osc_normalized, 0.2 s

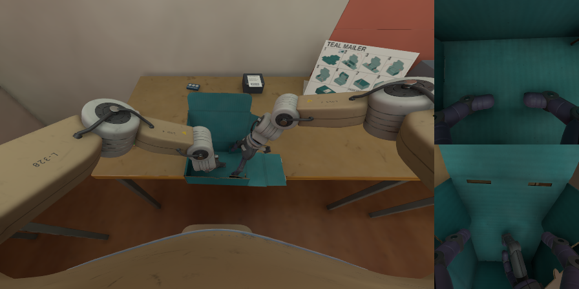R 404 -71 59, 1 38 -93, -100 4 0, 99, tips 0 -59 146, 0 57 147. L 413 31 -1, 38 -3 -92, -4 -100 1, 33, tips 0 28 126, 0 -22 126. Base. Head 0 55. Camera 89 -2 632, 57 0 -82, 0 -100 0

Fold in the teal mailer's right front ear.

[0.000, 0.000, 0.000, 0.000, 0.000, 0.000, -0.61, 0.000, 0.000, 0.000, 0.000, 0.009, -0.002, 0.000, 0.000, 0.000, 0.000, 0.000, 0.000, 0.33, 0.000, 0.000, 0.000, 0.000, 0.000, 0.000, 0.000, 0.000, 0.000, 0.000, 0.000]
